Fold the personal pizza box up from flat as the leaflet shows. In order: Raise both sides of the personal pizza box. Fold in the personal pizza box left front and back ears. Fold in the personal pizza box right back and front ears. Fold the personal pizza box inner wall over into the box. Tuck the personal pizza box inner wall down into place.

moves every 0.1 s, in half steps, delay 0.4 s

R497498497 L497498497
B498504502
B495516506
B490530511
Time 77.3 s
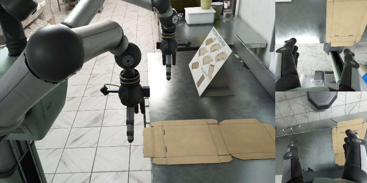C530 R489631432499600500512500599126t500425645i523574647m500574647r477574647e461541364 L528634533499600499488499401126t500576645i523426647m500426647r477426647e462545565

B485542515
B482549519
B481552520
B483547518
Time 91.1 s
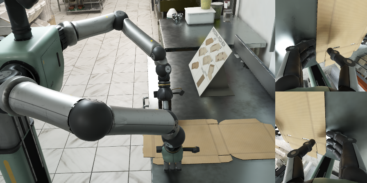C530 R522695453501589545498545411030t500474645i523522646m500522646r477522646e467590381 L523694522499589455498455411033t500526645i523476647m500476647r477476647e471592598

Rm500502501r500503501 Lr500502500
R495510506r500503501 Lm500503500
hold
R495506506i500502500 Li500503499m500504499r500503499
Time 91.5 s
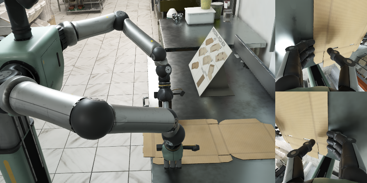C530 R522695455502589545498545411032t500474645i523524647m500524647r477523647e468590383 L523693520499589455499455411035t500526645i523474647m500474647r477474647e472592597

R490498505 L494496498
R482492506i500501500 L484492497498502499500m500504499r500504499
R465490504 L466490497i500503500m500504500
R448490505i500499500m500499500 L449490498
R435492505m500497500r500498499 L433490500e478492529
R427494505i500496499m500496499 L426492500
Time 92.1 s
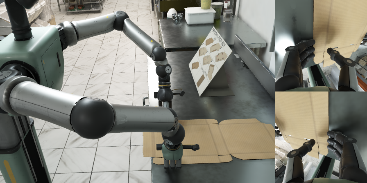C530 R522694455501589545498545411034t500474645i523526647m500526647r477525647e468589382 L523693520499589455499455411034t500526645i523475646m500475647r477475647e472592597

R424498505m500495499r500498499 L423496500499498502500m500503499
R424500505i500495499 L421502500
R427502505i500495499m500494499r500498500e478500476 L425504498
R434504506i500494499m500494499e483504483 L433504498
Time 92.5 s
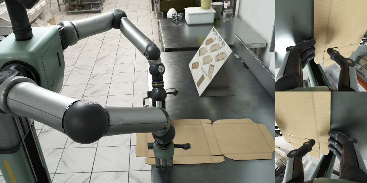C530 R512693456501589545498545411036t500474645i523528647m500528648r477526648e463588377 L513692520500589455498455411032t500526645i523476647m500476647r477476646e468591603

R448504505m500494498e483520483 L446504498i500501500
R462504504502498501500m500493498e486526485 L460504497
R480502504i500494499 L480502496r500502500
Ri500495499 Li500502499
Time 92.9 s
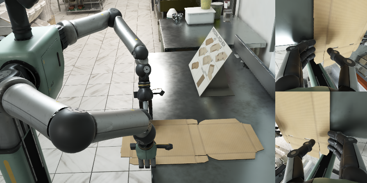C530 R496693456502589545498545411035t500474645i523526647m500527648r477525647e458588370 L497692521500589455499455411032t500526645i523477647m500476647r477476647e462592610

Li500503499r500500501
Rm500494499 L498498496498500499500r500499500
Lm500505499r500498500
hold
